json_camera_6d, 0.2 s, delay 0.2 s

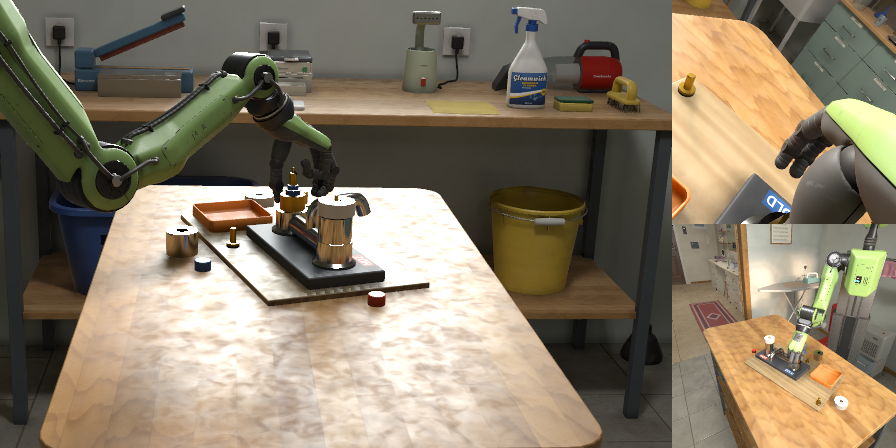R -57 -51 1791, -4 96 28, 83 -13 54, 56, tips 17 10 124, 24 81 125, 6 81 125, -10 40 66. Base. Camera 547, 4 -96 -28
{"arm": {"position": [-0.057, -0.051, 1.791], "rotation": [-0.550, -0.259, 0.794, 0.834, -0.125, 0.537], "gripper": 0.056, "thumb": [0.017, 0.010, 0.124], "index": [0.024, 0.081, 0.125], "middle": [0.006, 0.081, 0.125], "ring": [-0.010, 0.040, 0.066]}, "base": [0.000, 0.000, 0.000]}

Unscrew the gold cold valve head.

{"arm": {"position": [-0.035, -0.039, 1.752], "rotation": [-0.434, -0.269, 0.860, 0.900, -0.094, 0.425], "gripper": 0.052, "thumb": [0.012, 0.014, 0.124], "index": [0.024, 0.080, 0.125], "middle": [0.006, 0.081, 0.125], "ring": [-0.010, 0.040, 0.066]}, "base": [0.000, 0.000, 0.000]}
